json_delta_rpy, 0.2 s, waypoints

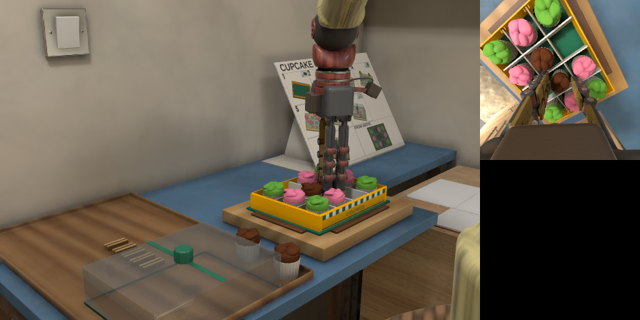R 317 -717 81, 0 0 -100, 55 -83 0, 41. Camera 125 243 393, 35 -89 -28, -93 -36 0

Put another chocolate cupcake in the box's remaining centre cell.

{"arm": {"position": {"x": -0.3, "y": -0.7, "z": 1.4}, "grip": 0.33}}
